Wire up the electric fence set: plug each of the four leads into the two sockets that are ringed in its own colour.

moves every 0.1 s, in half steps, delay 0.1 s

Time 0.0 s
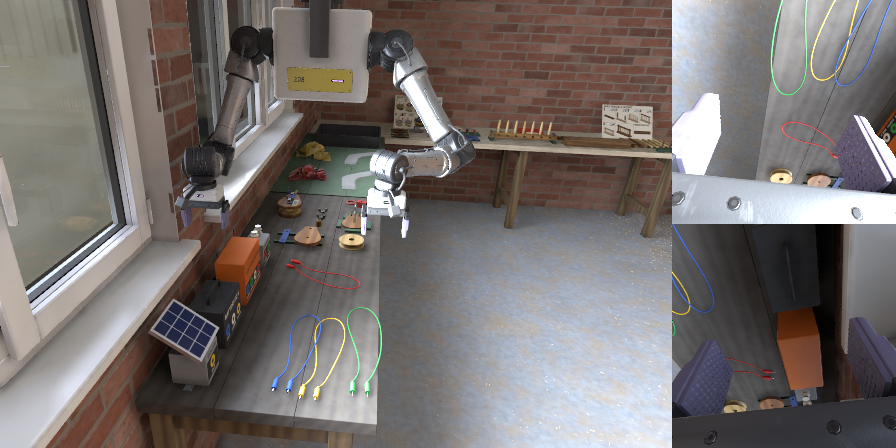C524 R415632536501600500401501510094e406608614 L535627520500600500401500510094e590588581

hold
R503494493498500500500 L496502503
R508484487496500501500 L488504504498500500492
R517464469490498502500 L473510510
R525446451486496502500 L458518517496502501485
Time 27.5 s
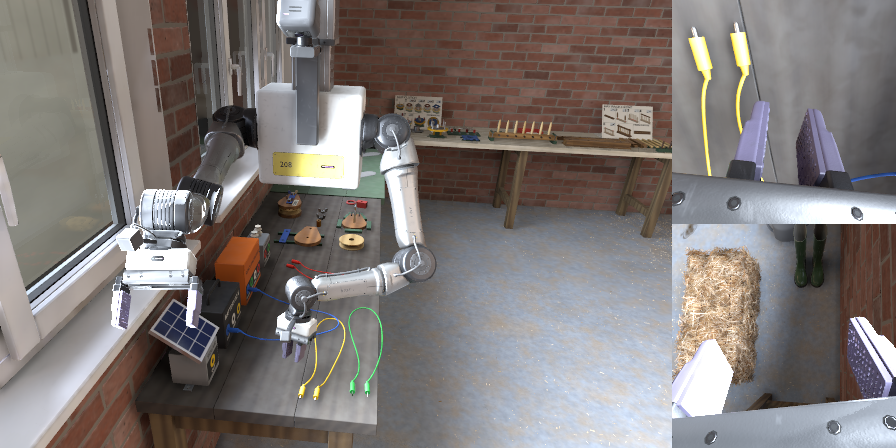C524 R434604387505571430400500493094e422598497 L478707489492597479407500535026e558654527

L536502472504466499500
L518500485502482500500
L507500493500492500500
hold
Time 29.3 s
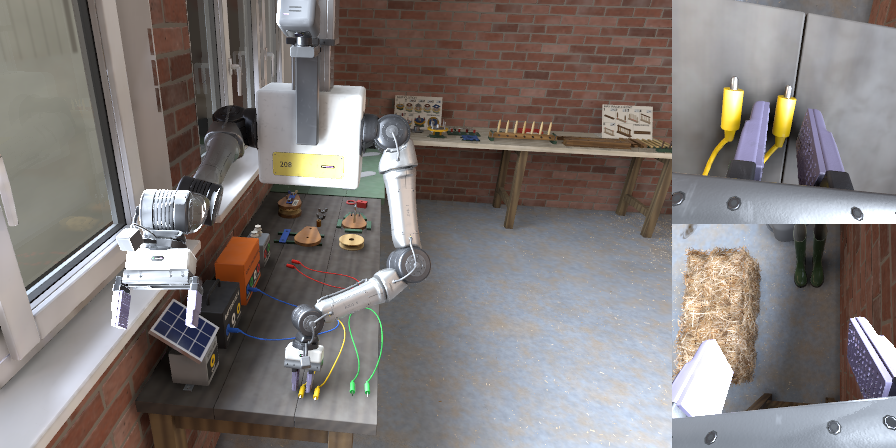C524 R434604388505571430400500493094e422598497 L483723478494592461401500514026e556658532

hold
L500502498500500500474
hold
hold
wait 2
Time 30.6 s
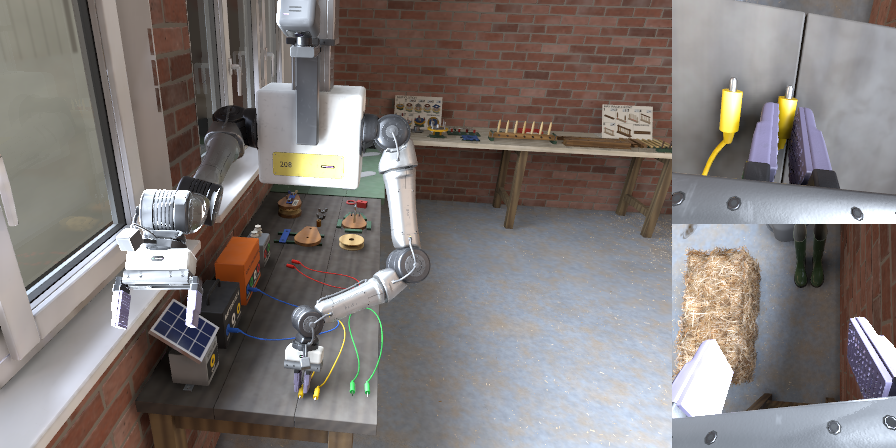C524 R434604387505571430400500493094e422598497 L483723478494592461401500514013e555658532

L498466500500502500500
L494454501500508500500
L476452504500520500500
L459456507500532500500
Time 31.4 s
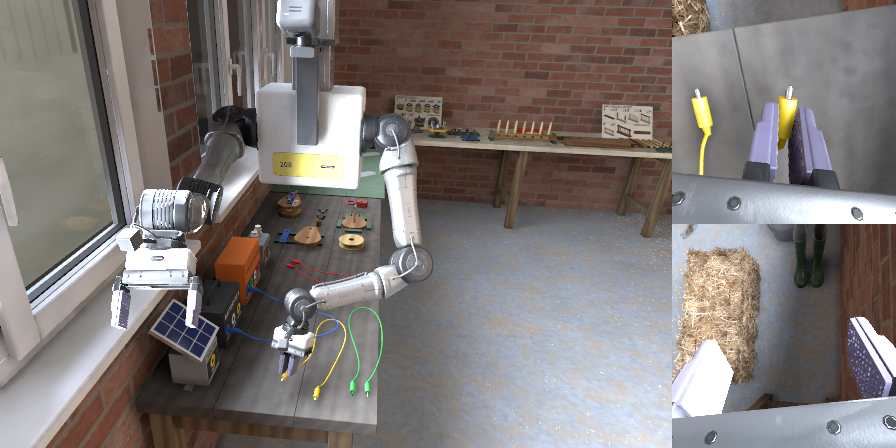C524 R434604387505571430400500493094e422598497 L472710480482592465412500547013e555653525

L414492518500572500500
L416490518500570500500
L424492517502564500500
L436492515502556500500
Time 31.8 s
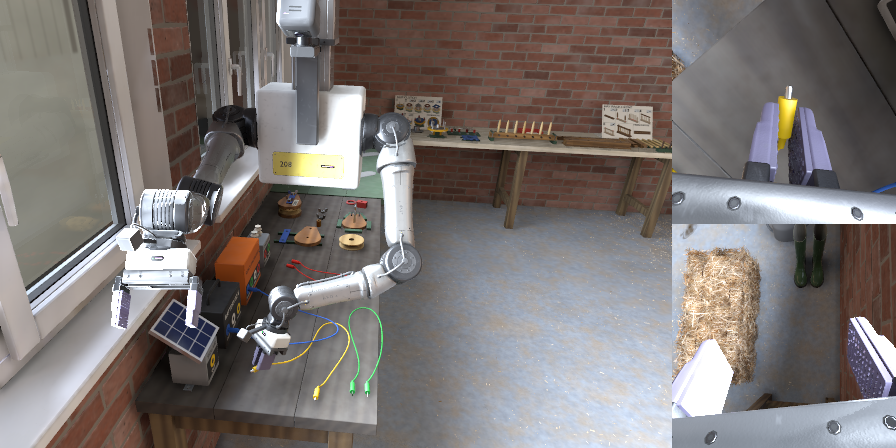C524 R434604387505571430400500493094e422598497 L454708484467592478445501584013e546648516

L455494510500542500500
L473496507500526500500
L487498504500512500500
hold
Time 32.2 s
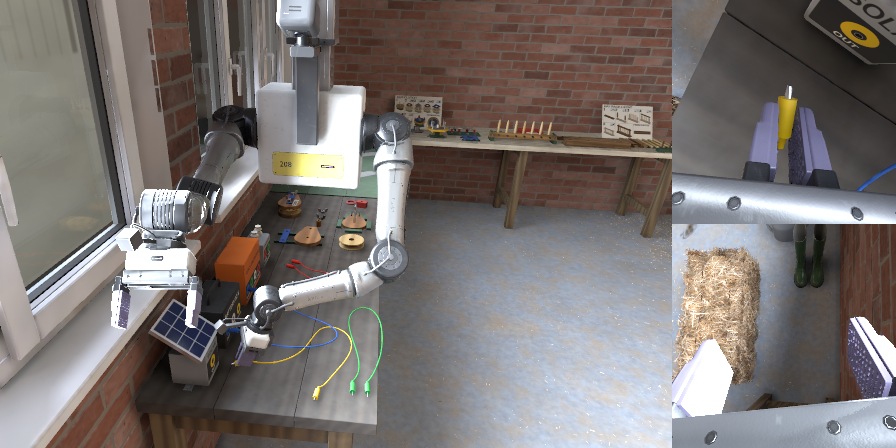C524 R434604387505571430400500493094e422598497 L444707486463592489474500596013e537644511

hold
hold
L495504505500508500500
L487510510500518500500
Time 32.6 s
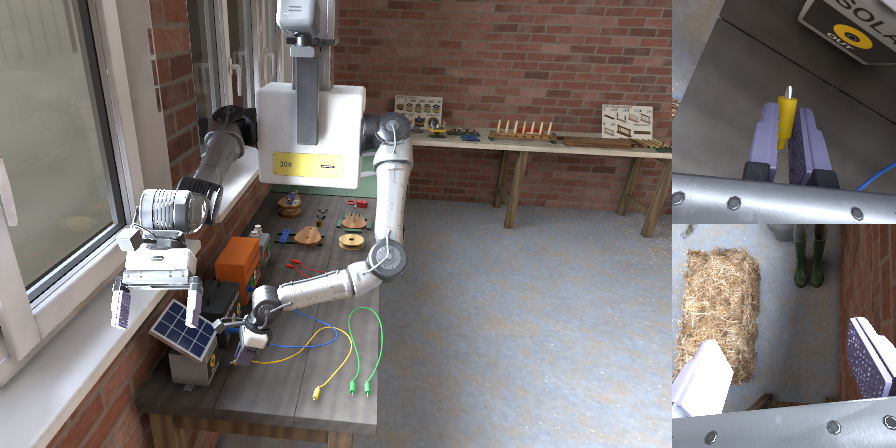C524 R434604387505571430400500493094e422598497 L443707486462592490476500597013e537644511

L476516514500530500500
L468520517500538500500
L463520518500538500500
L461516519500532502500
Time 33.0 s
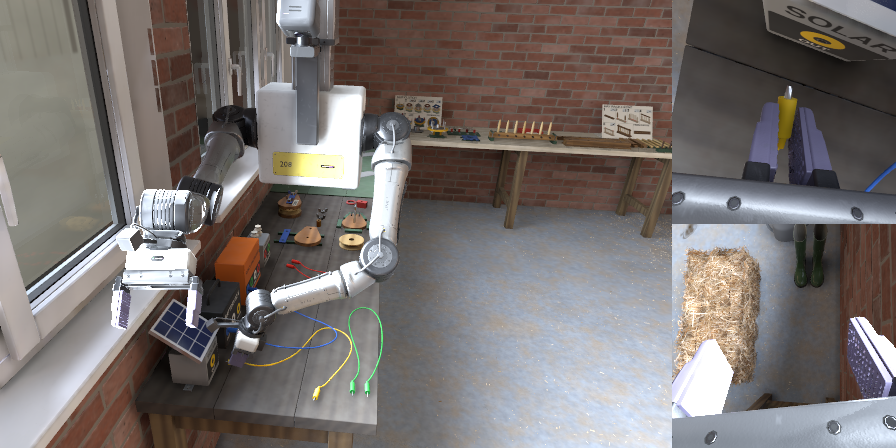C524 R434604387505571430400500493094e422598497 L438711489461592499498500600013e532643511

L463510512500520502500
L469504507
L472498505500502500500
L472496505
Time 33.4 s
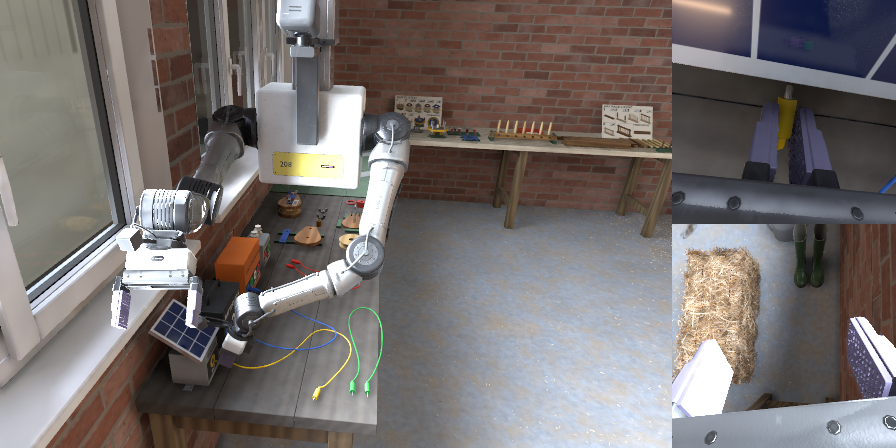C524 R434604387505571430400500493094e422598497 L430712492460592504510500600013e523642512

L473496507
L473496507501500504500e480494499
L473496509e484494501
L477494508e488498502
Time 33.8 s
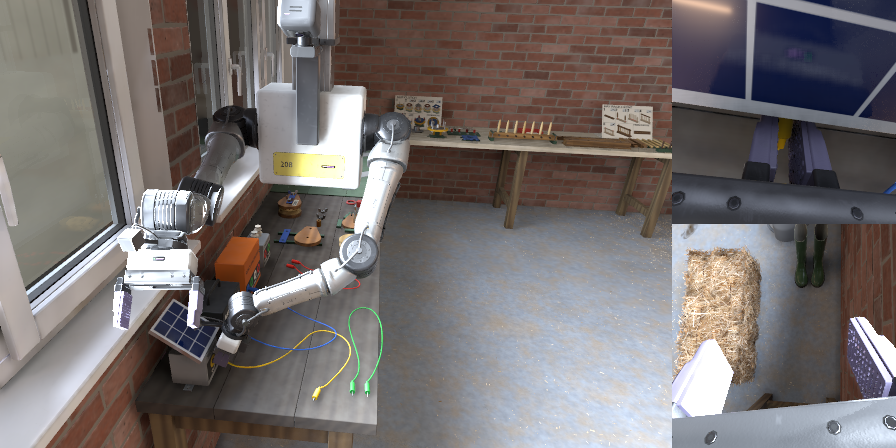C524 R435605387505571430400500493094e422598497 L427712492461592504510500600013e518641513

L479494508
hold
hold
L487496506
L496498503501500504500
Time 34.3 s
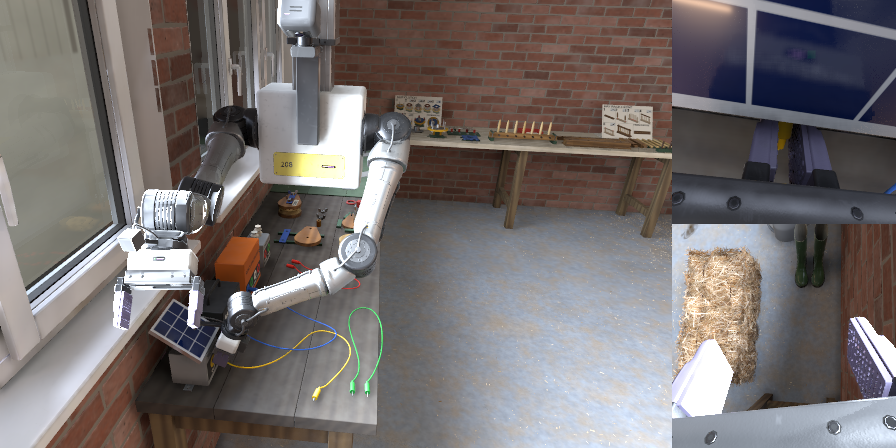C524 R435604387505571430400500493094e422598497 L427712492462592504510500600013e517640512

L500500502
L504500501
L504500501502500500500
hold
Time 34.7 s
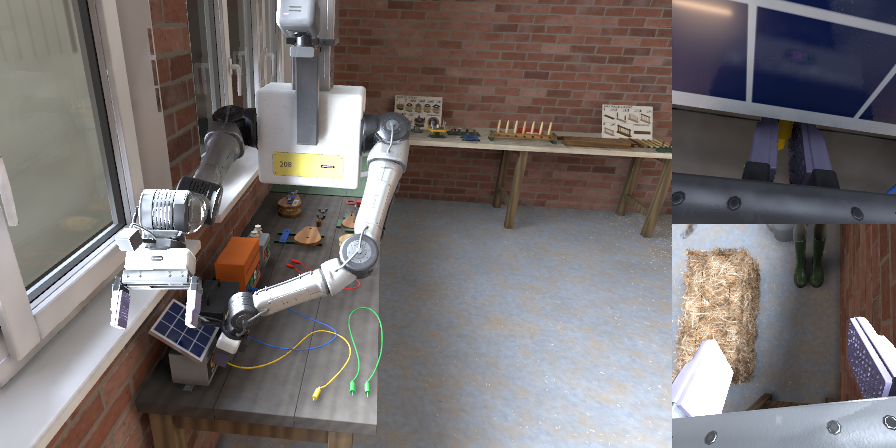C524 R434604387505571430400500493094e422598497 L427712492460592504510500600013e519641512

hold
L506502501500500500513
hold
hold
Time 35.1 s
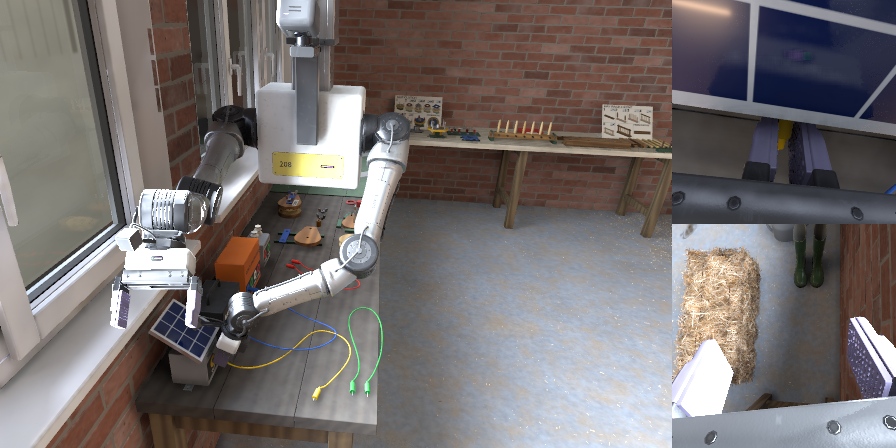C524 R434604387505571430400500493094e422598497 L427712492460592504510500600013e519641512

hold
hold
hold
L504500499
hold
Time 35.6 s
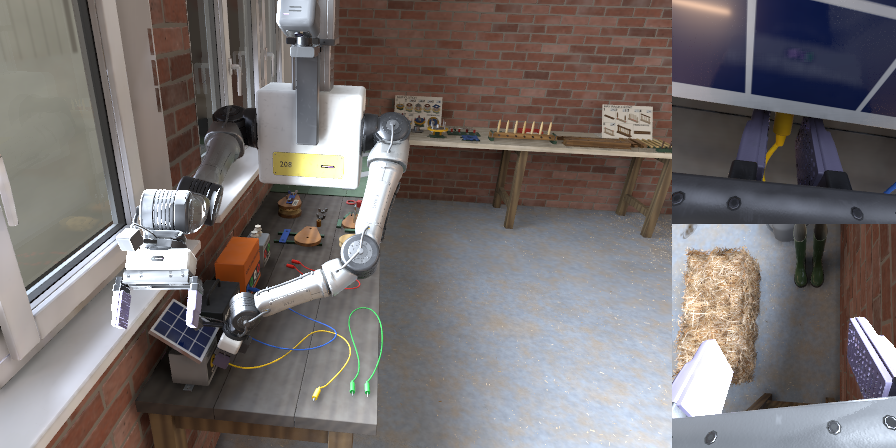C524 R434605388505571430400500493094e422598497 L428713492460592504510500600026e519641512

L500498498
L506494499
L514486500
L528476495500496498500
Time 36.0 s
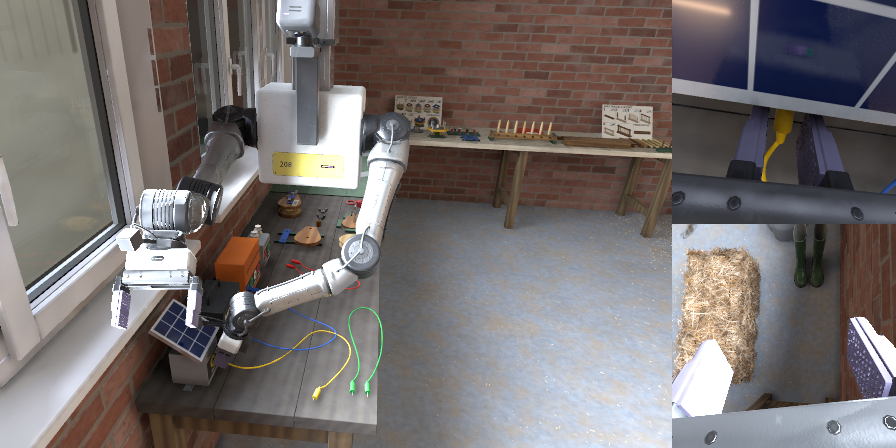C524 R434604388505571430400500493094e422598497 L428712492460592504510500600026e520641512

L545472492500488498500
L563474490499472496500
L577480489501458494500
L589492487501444492500
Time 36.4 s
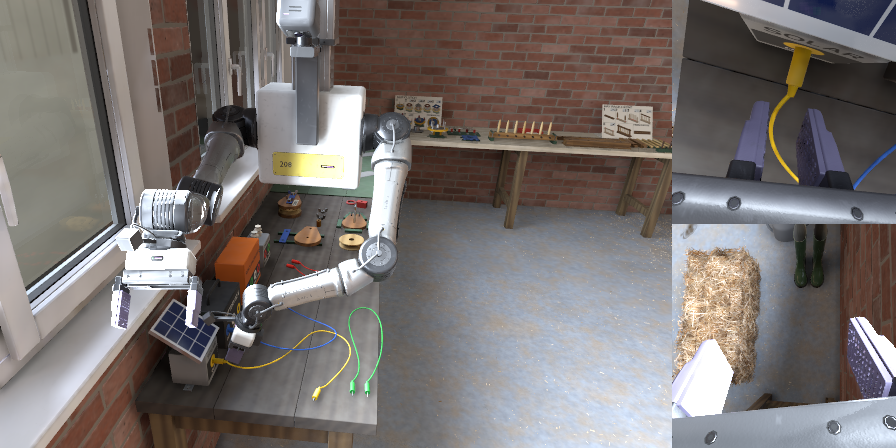C524 R434604387505571430400500493094e422598497 L439706490462593498496500600026e531641509

L595500484503434491500
L601504483503428491500e577518522
L601504483505426491500
L601506485505426493500
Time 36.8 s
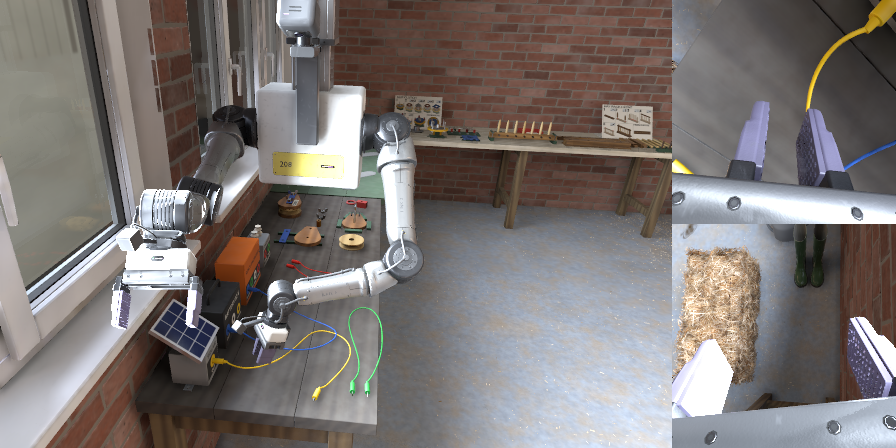C524 R434604388505571430400500493094e422598497 L459706487472595484452500588026e547644512

L599506486507426493500
L601506487509426492500
L599504486509428494500
L589504487507436495500e549506524
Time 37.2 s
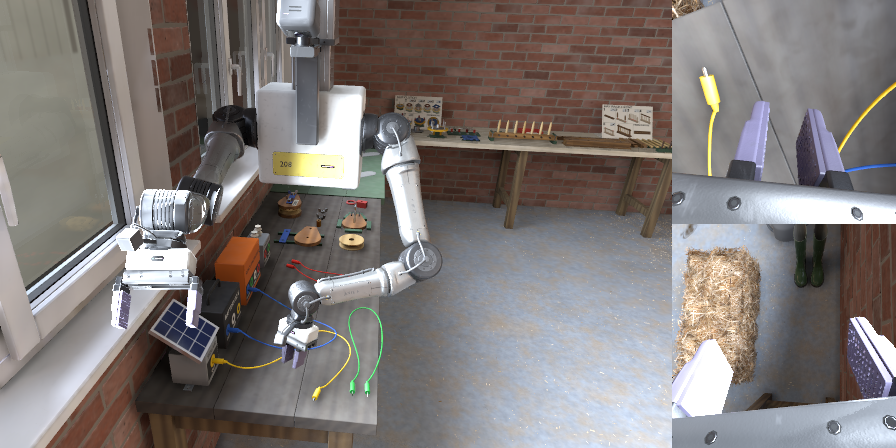C524 R434604388505571430400500493094e422598497 L479707484487597478414500551026e560648519

L578504491506444497500e540502520
L554502493504458497500
L536502496504474499500
L516500497502488500500
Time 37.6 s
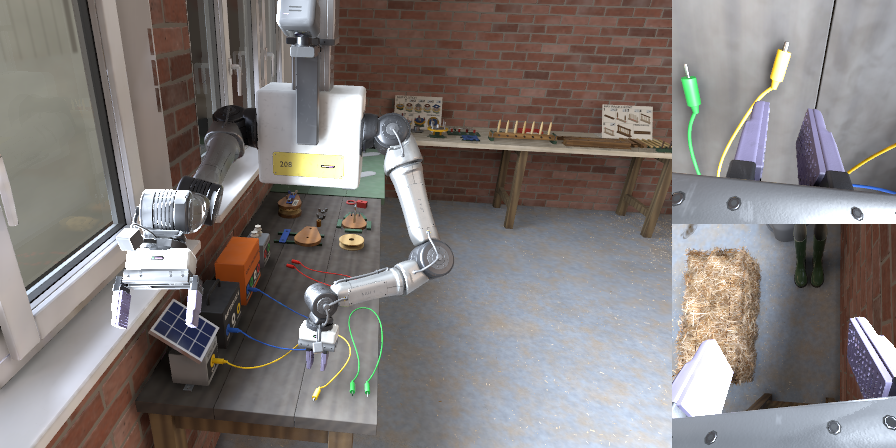C524 R434604387505571430400500493094e422598497 L494707482497598479402500517026e569649524

hold
hold
hold
hold
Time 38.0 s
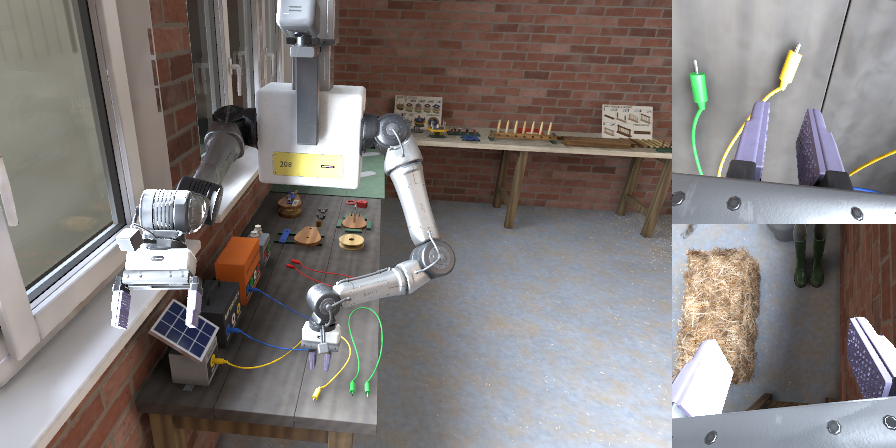C524 R434604387505571430400500493094e422598497 L495707482497598480401500514026e570649524

L499508496496504501500
L496518490492508501500
L495534483486514502500
L494544477481518505500
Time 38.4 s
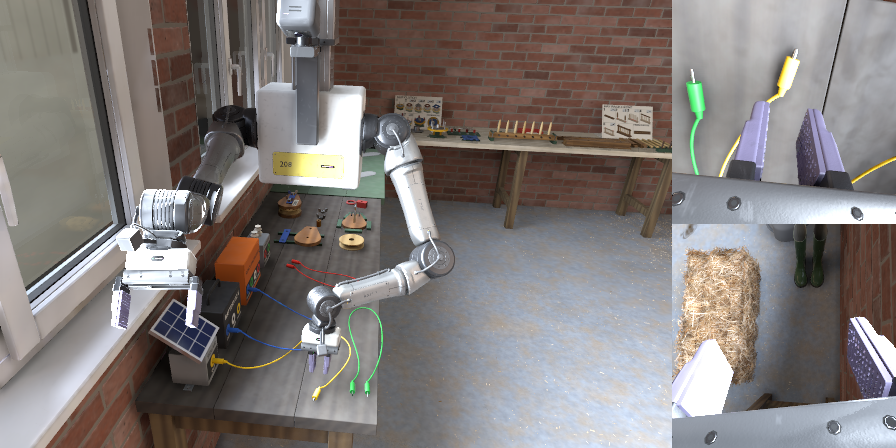C524 R434604387505571430400500493094e422598497 L494710481496597476402500518026e570649525

L496550476479520506500
L497550480483518505500
L496542487488512504500
L497530492
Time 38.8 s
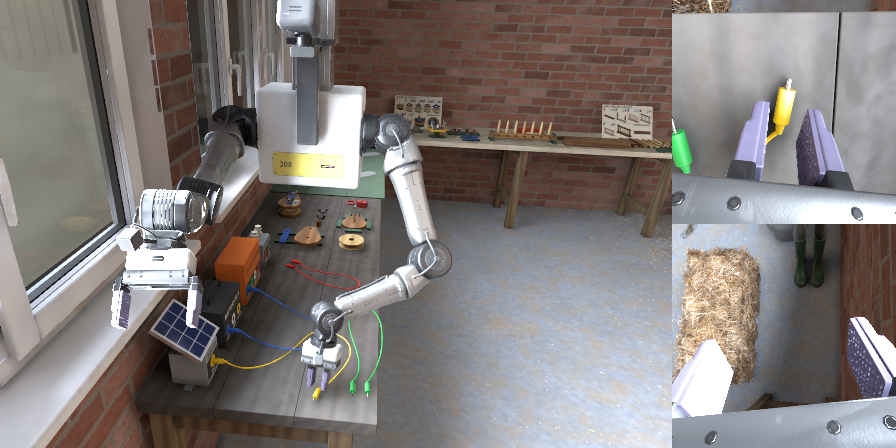C524 R434604388505571430400500493094e422598497 L494720476489593465405500530026e569651526

L499518496496502501500
L500510498498500500500
hold
hold
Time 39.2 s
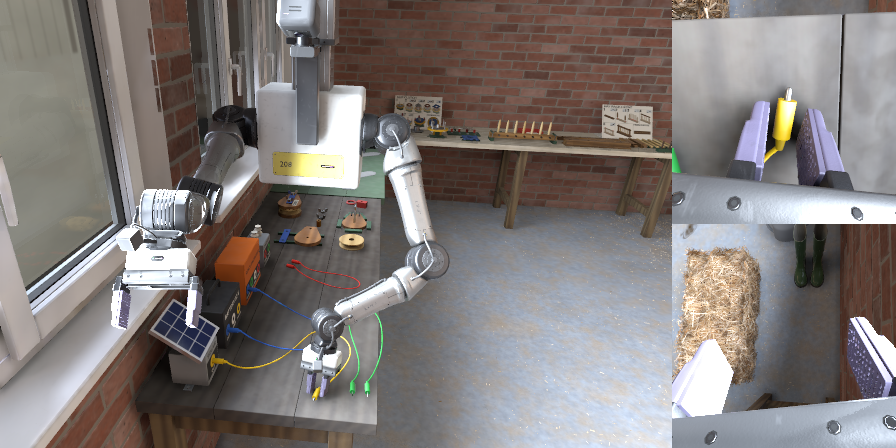C524 R434604387505571430400500493094e422598497 L493723475488592463405500532026e567652527

L500502502500500500475
hold
hold
hold
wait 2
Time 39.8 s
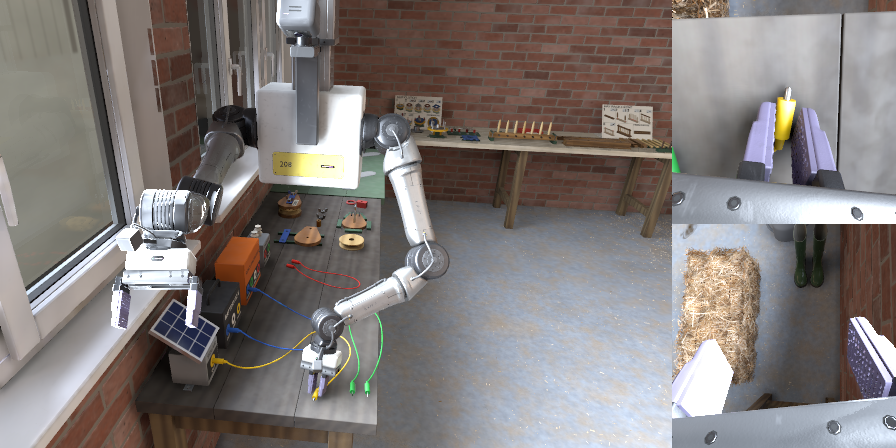C524 R434604387505571430400500493094e422598497 L493723476488592463405500532014e567652527

hold
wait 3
L500494500
L500484500
L497464505500502500500
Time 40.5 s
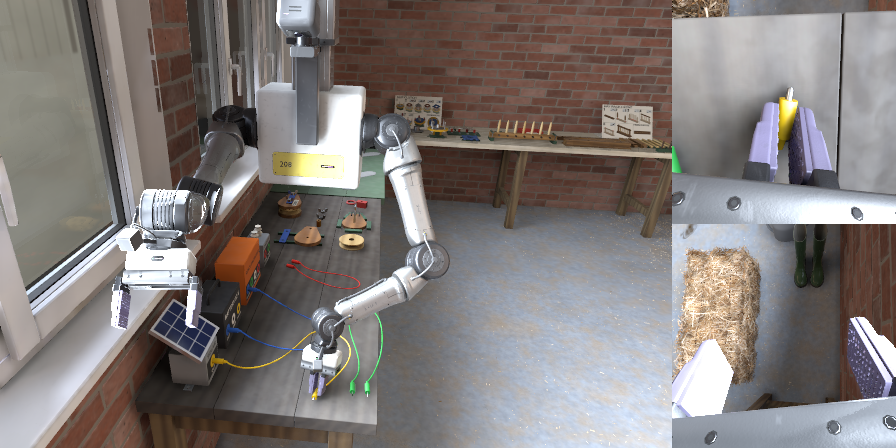C524 R434605388505571430400500493094e422598497 L493722476488592463405500532013e568652527

L492452512500506500500e518486487
L479450532500516500500
L462458553500528500500
L442472581500540500500
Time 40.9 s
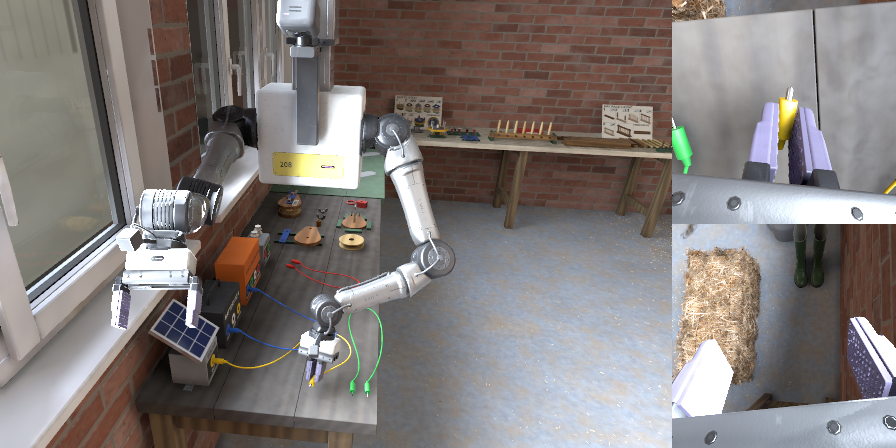C524 R434604387505571430400500493094e422598497 L490713480485592464408500539013e571650526

L432484601500550500500
L425492612502556500500
L424492614502558500500e469506495
L422492614500558500500e462506490
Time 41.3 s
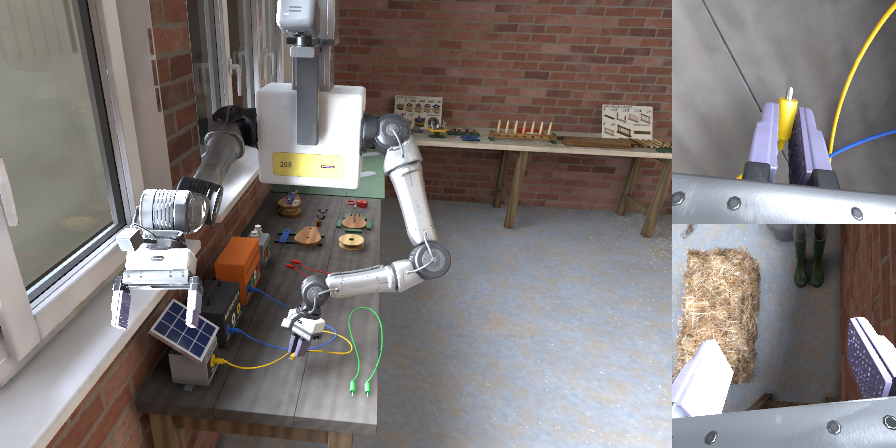C524 R434604388505571430400500493094e422598497 L476710501474592472428500569013e569651527

L422492614500560502500
L424494616502560500500
L426494614502558500500
L432492603500552500500
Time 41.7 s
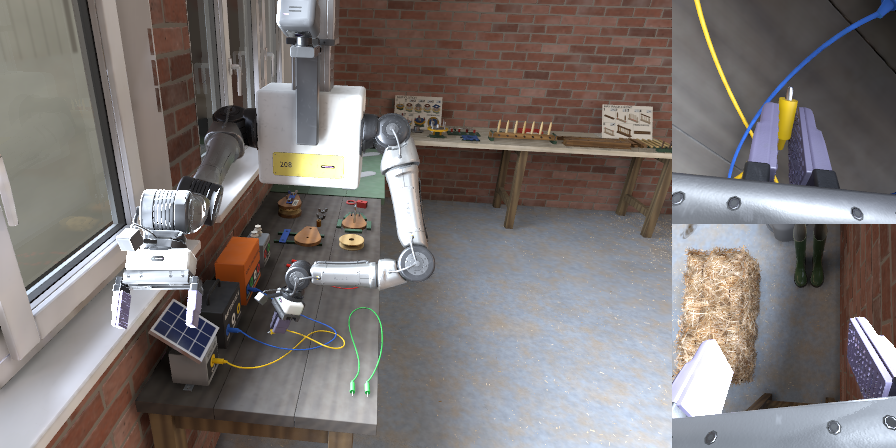C524 R434604388505571430400500493094e422598497 L461708524464592485462500593013e559653525

L442494589500544500500
L460496563500532500500e455500495
L474498541500520500500e471498495
L489498518500510500500
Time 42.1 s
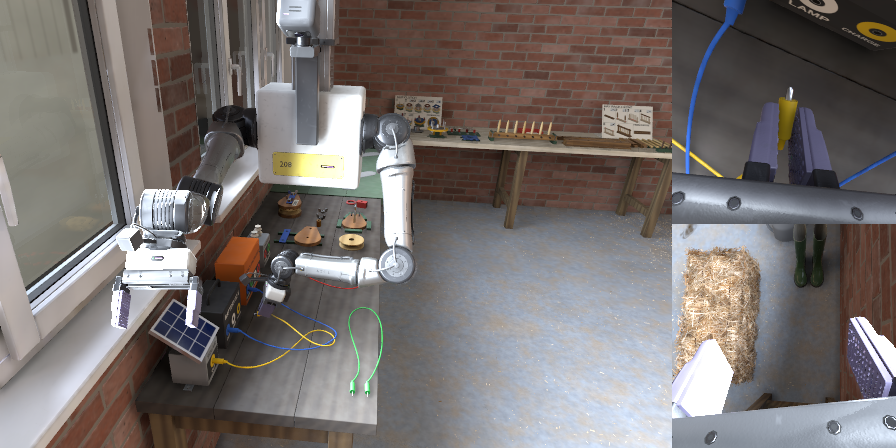C524 R434604388505571430400500493094e422598497 L450707541462592495490501599013e547654525

L497500507
hold
hold
L495504507502504500500
L488508516502508502500
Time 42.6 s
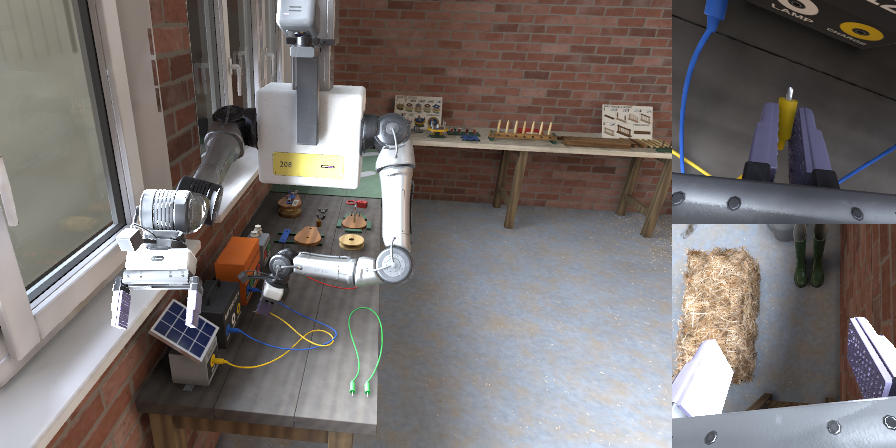C524 R434604387505571430400500493094e422598497 L449707542461592497493501600013e546654525

L476514528500514502500
L468520538500518502500
L462520539500520502500
L463516533500516500500
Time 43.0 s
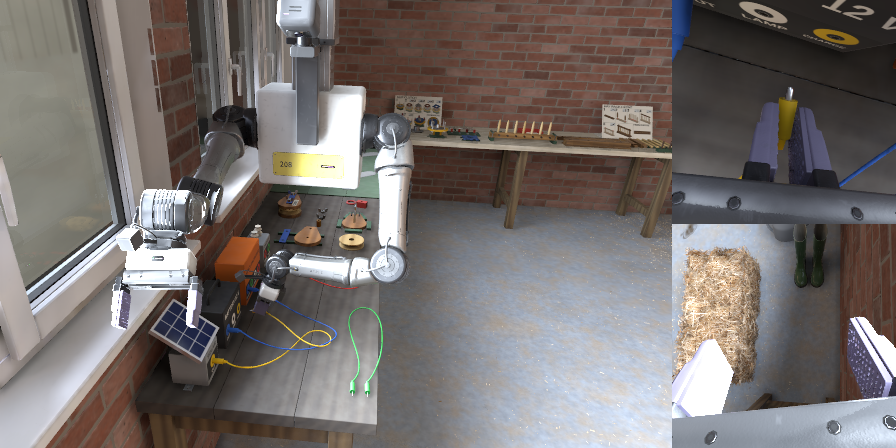C524 R434604387505571430400500493094e422598497 L445710547460592501502500600013e541655526

L465510522500510500500
L467502511
L470498505
L472498503500500502500
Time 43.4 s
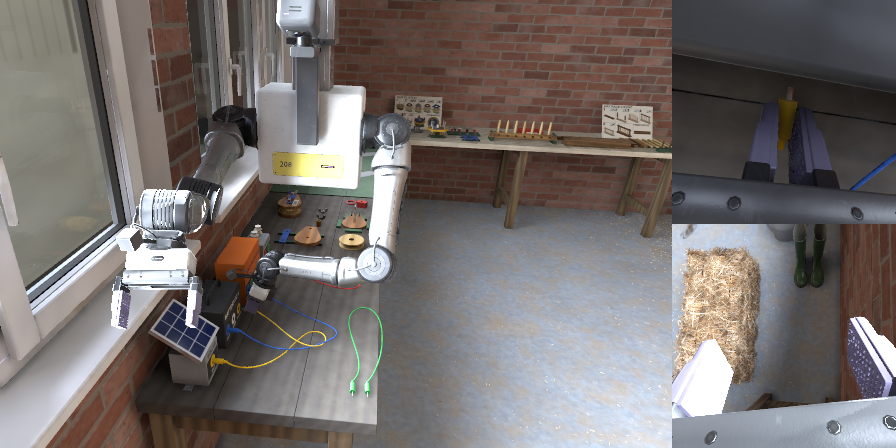C524 R434604388505571430400500493094e422598497 L437712552460592504510500600013e533656528

L472496503
L474496504501500504500
L472494505
L472494505
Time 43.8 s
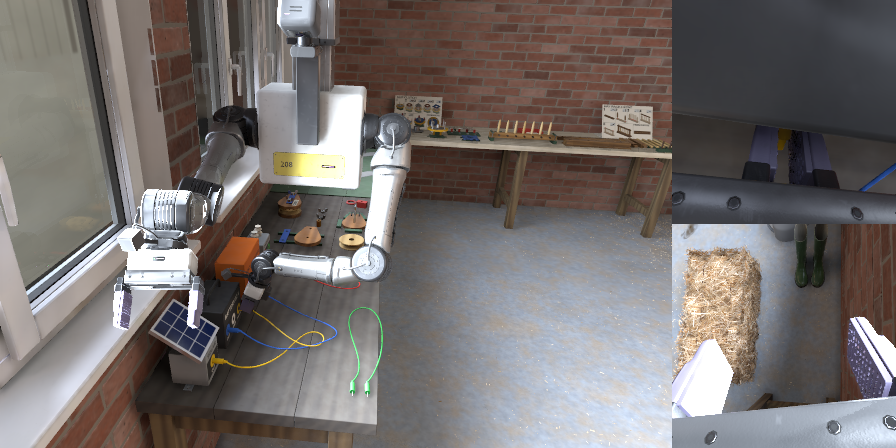C524 R435605387505571430400500493094e422598497 L434712553461592504510499600013e529656529

hold
hold
hold
L488496502
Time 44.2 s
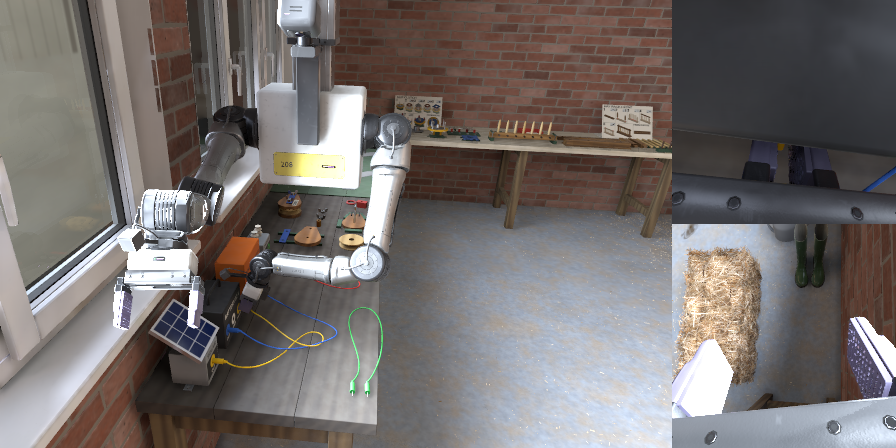C524 R435605387505571430400500493094e422598497 L433712553461592504510500600013e528656529

L496498501501500504500
L502500500
L504500499e507496493
L506500499500500500500
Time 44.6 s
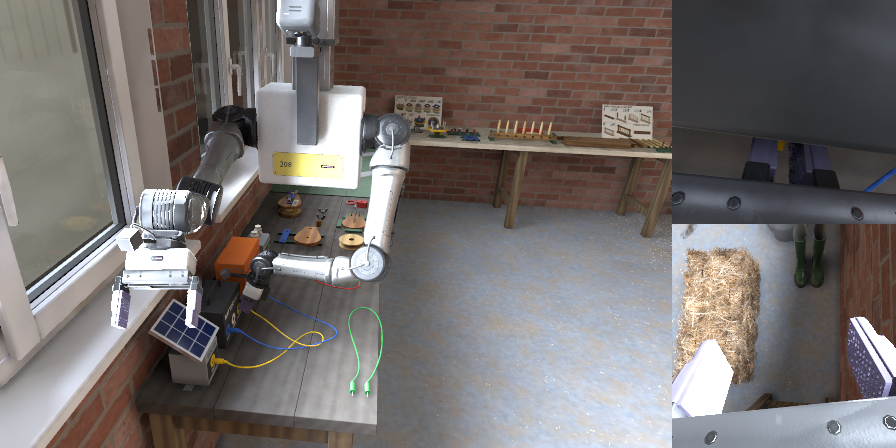C524 R434604388505571430400500493094e422598497 L433712553460591504510500600013e529656529

hold
hold
L506500499500500500513
hold
hold
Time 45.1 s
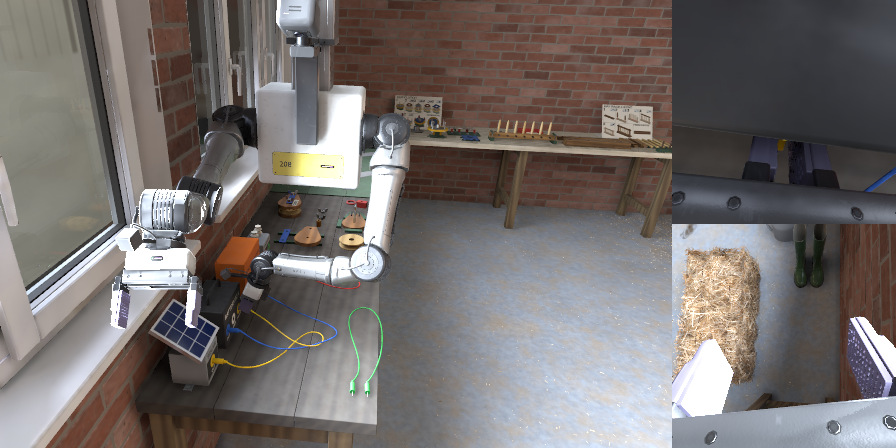C524 R434604388505571430400500493094e422598497 L433712553459591504510500600013e529655528

hold
hold
L504494499
L512486500
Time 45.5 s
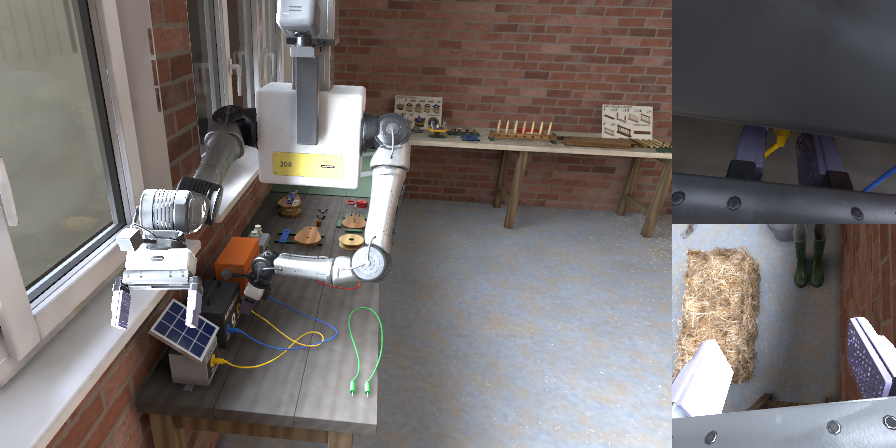C524 R434604387505571430400500493094e422598497 L434712553459591504510500600026e530655528

L523476506500500498500
L533472517500502498500
L539474542499506496500
L542480568499508496500
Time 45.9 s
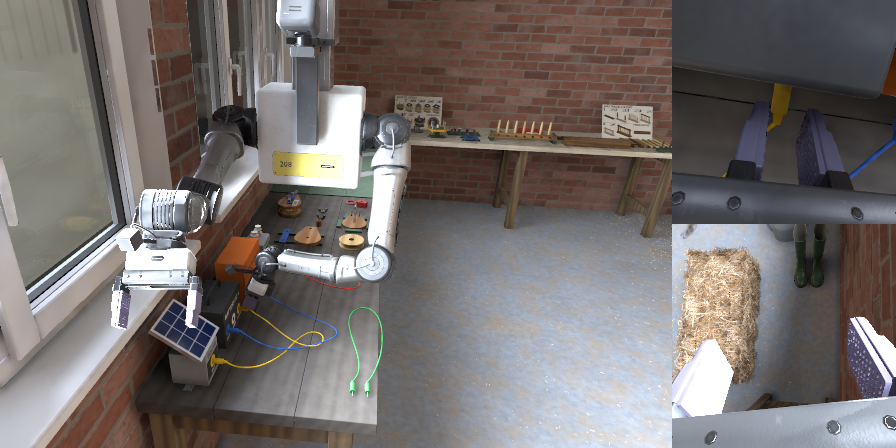C524 R434604387505571430400500493094e422598497 L438708554460592504510500599026e534655527

L540490597499510494500
L541498615499512492500e499524541
L539502623498514490500e490524548
L539502623498514490500e487524555
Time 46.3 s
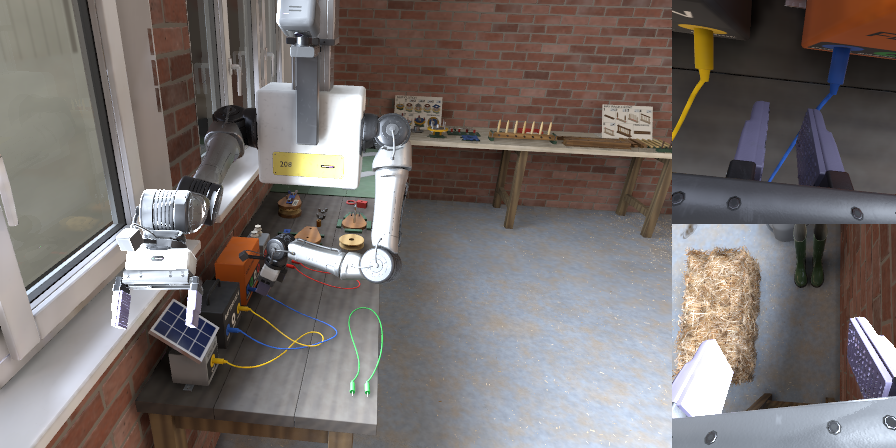C524 R434604387505571430400500493094e422598497 L447705572464593506517500599026e536659532

L539504623499514492500e488524561
L541504623499514492500e486524565
L539502623499514492500e485522569
L537502624497514492500e484520574
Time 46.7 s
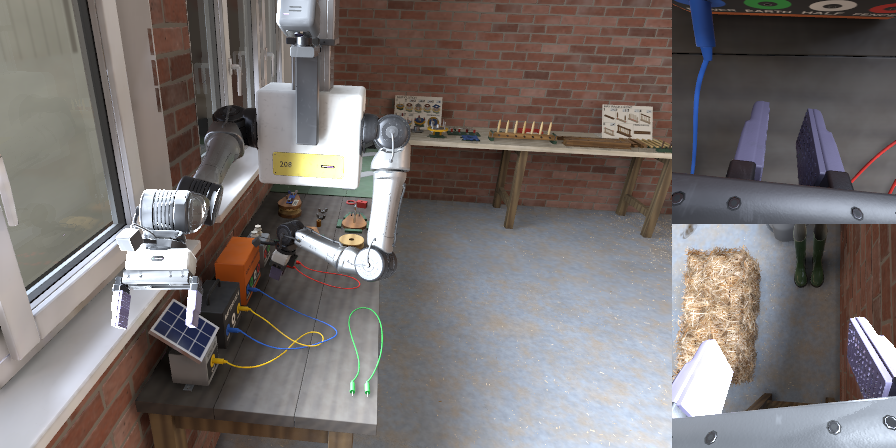C524 R434604387505571430400500493094e422598497 L455706597471595508527500596026e534664545

L539504623496514490500e483518578
L538504621496514490500e483514580
L534502610499512492500e500512587
L530502594499512494500e515510589
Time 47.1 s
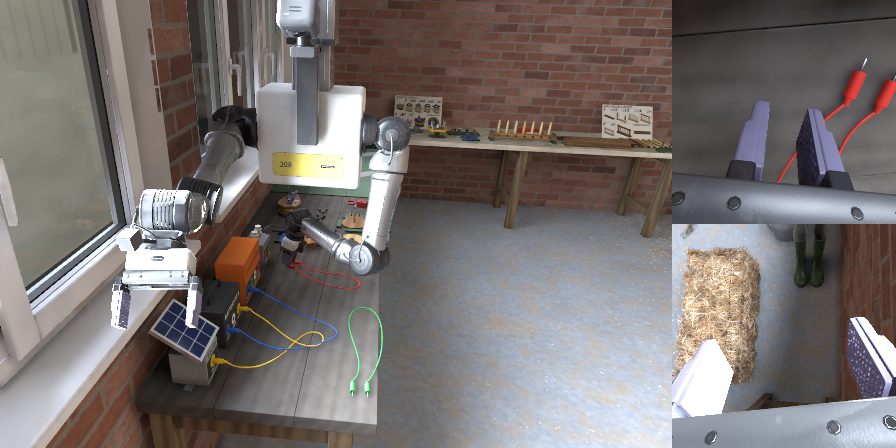C524 R434604387505571430400500493094e422598497 L463707623477597508536500593026e530667560

L525502567499508496500e525508577
L515500544500506498500e524504559
L507500519500502498500e516502534
hold
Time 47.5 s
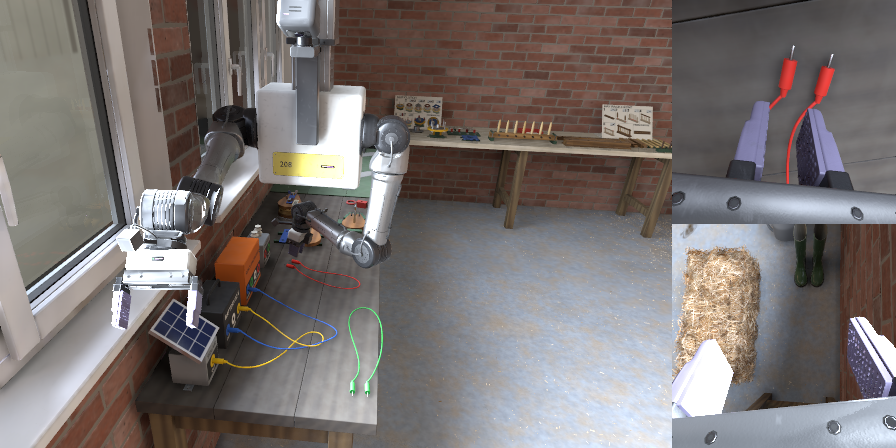C524 R434605388505571430400500493094e422598497 L468707638481598509542500591026e534669576

hold
hold
L496508501501500504500
L492518501503502508500
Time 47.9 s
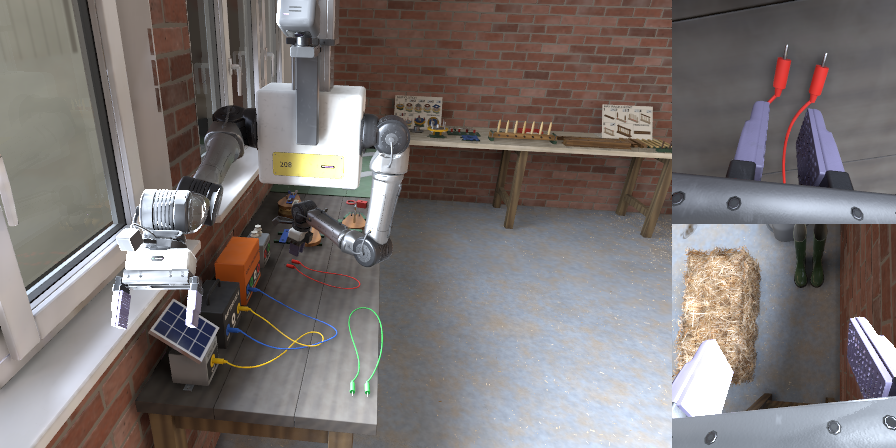C524 R434604387505571430400500493094e422598497 L468707639482598509542500591026e535669578

L488534502506502513500
L486546502509502519500e524500496
L484552503510502521500e531500505
L486550502509502517500e525500506
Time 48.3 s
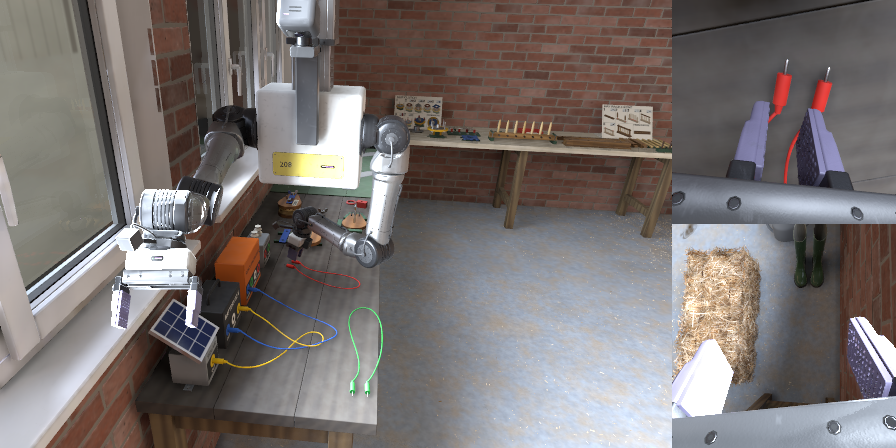C524 R434604387505571430400500493094e422598497 L466713639473596513543500590026e537669576

L490540502506500511500e510502500
L494528501503500508500e502500498
L498518500
L500510500
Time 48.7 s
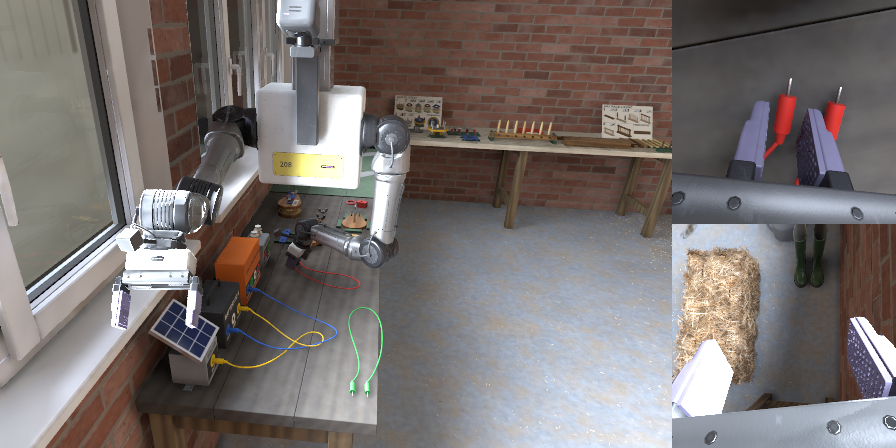C524 R434604387505571430400500493094e422598497 L464722639465592517544500590026e540669577

L500504500
hold
L500502500500500500474
hold
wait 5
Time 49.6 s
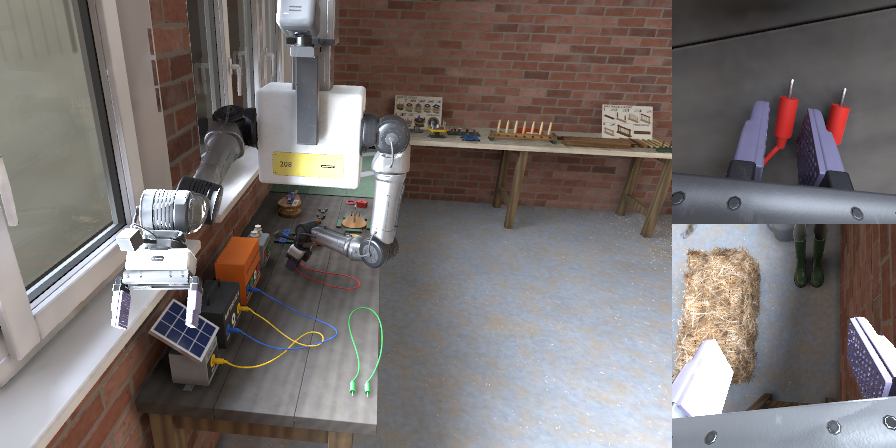C524 R434604387505571430400500493094e422598497 L464723639464592517544500590025e540669577

hold
hold
hold
hold
hold
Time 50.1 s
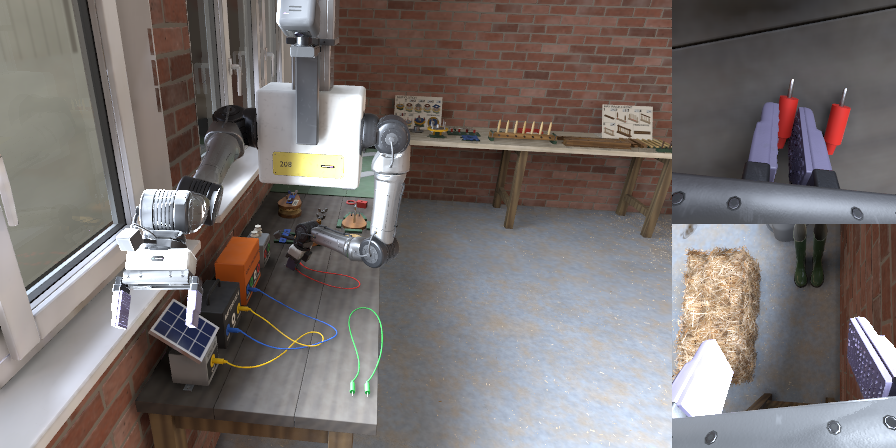C524 R434604387505571430400500493094e422598497 L464723639464592517544500590013e540669577

L500494502
L500484500
L498466498500498500500
L497454494500496498500
L491448485500486498500
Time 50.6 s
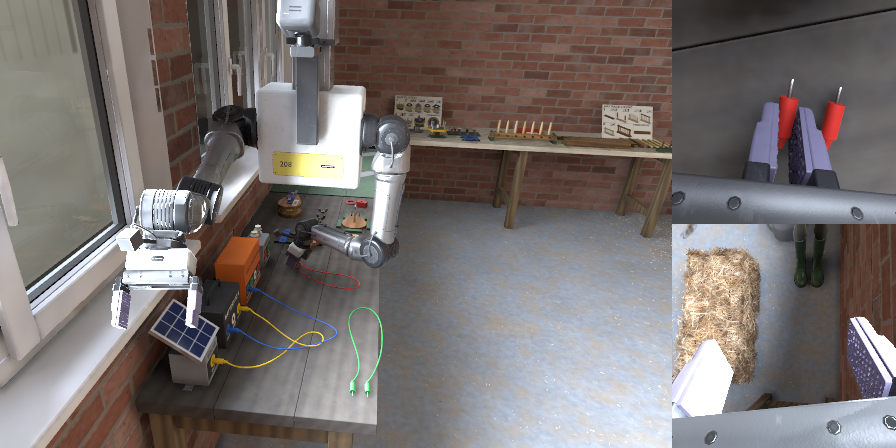C524 R434604388505571430400500493094e422598497 L463720639464592517543500590013e540669577

L485450472500474500500
L481458461500462500500
L479470457500460500500e508500513
L482482466500466500500e504500510
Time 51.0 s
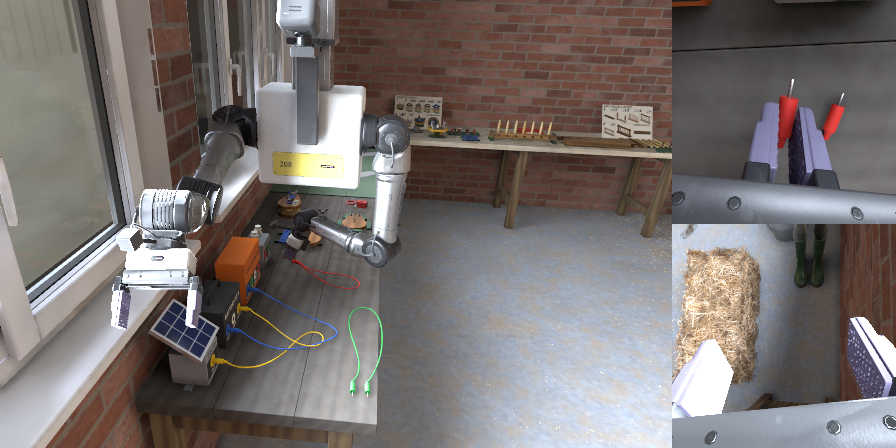C524 R434604387505571430400500493094e422598497 L461710634463592511528499596013e543669579

L488490476498476500500
L496496488
hold
L500500500500500500500
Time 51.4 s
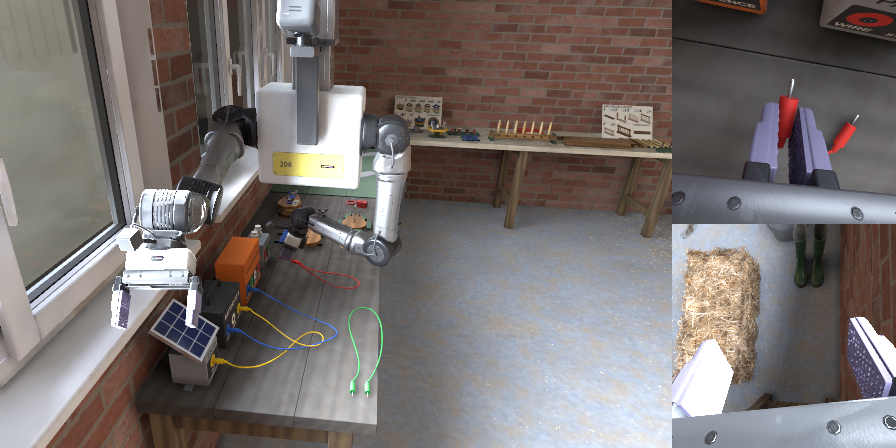C524 R434604387505571430400500493094e422598497 L458707629461592504510500599013e543669581

hold
L498500502
L495502509
L491506518
L483512533500500502500
L475516547
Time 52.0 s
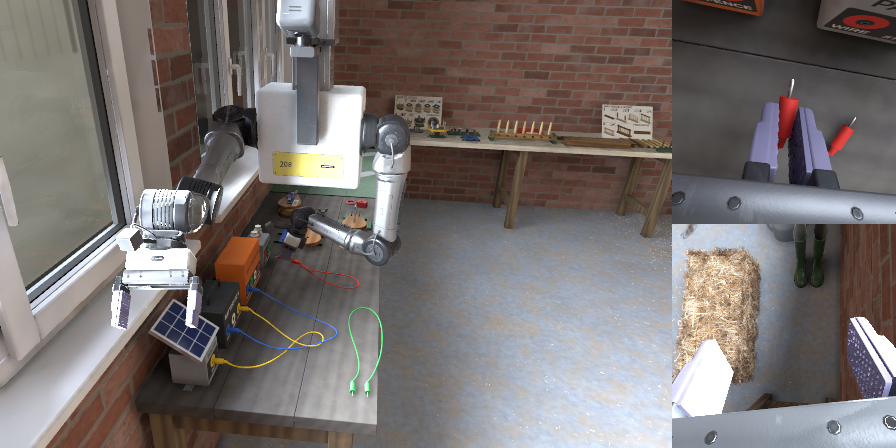C524 R434604387505571430400500493094e422598497 L457708630461592504510500599013e542669582

L470518554500500502500
L468518552500500502500
L468514540
L470508525500500502500
